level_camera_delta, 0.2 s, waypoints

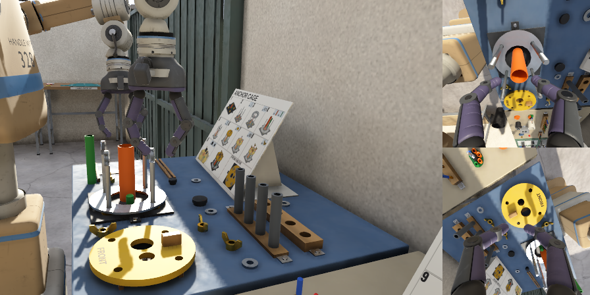R -101 146 574, 0 100 0, -99 0 13, 26, tips 0 -22 146, 0 21 146. L -244 183 876, 7 98 -19, 94 0 33, 52, tips 0 35 146, 0 -34 146. Base. Camera 367, 1 24 97, 100 -3 0

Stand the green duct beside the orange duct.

R500499501500500500501t500500500i500500500 L435498563482549499501t500501500i500499500 B500500500
